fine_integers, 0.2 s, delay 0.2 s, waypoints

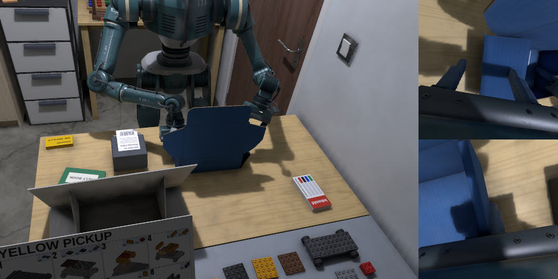R 478 -72 18, 34 0 -94, 1 -100 1, 9. L 483 200 108, 35 -35 -87, -11 -93 34, 78. Base. Camera 1380 -253 926, -71 24 -66, 22 97 12
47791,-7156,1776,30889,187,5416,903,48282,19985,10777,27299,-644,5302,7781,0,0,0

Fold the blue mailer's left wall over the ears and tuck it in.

47977,-7222,578,30890,172,5786,0,48485,17272,7777,27255,-732,5750,7779,-19,10,1
